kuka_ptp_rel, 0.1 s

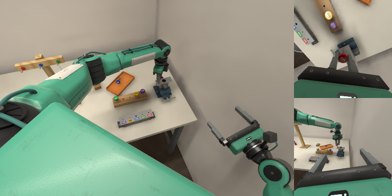R joints -5 21 -17 124 62 -39 128, 505 -70 340, 60 78 -16, 79 -57 23, 110. L joints 57 30 -66 57 63 -80 -56, 716 300 160, 0 -1 -100, 98 18 0, 29. Torso joints 872. Camera 119 37 853, 50 29 -81, 50 -86 0

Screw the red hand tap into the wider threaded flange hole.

L: PTP_REL {A1 0.38, A2 0.20, A3 -0.94, A4 0.11, A5 0.68, A6 0.39, A7 -11.87}
L: GRIP(23.1)
